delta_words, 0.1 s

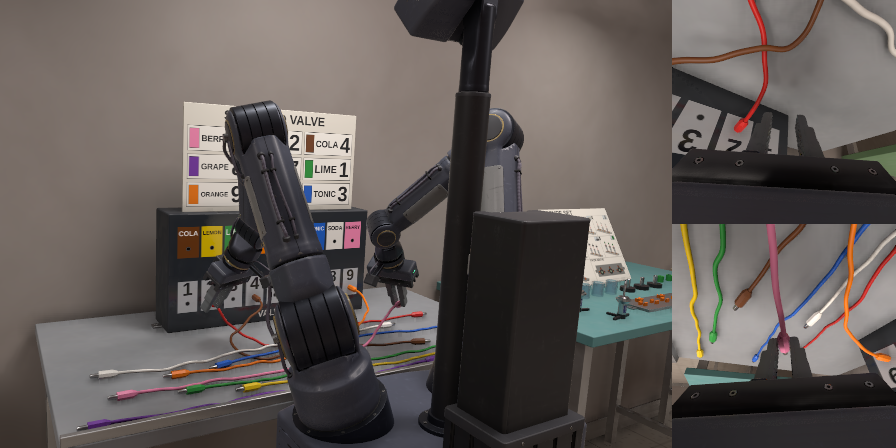R 175 376 1350, 27 85 46, -87 1 50, 14. L -265 382 1259, -46 85 26, -49 0 -87, 29. Base. Camera 475, 1 14 99, 100 -5 0

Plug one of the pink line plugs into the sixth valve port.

R left 35 up 4 away 10 ccw 9 close 14 L left 26 down 4 near 36 ccw 9 B500500500
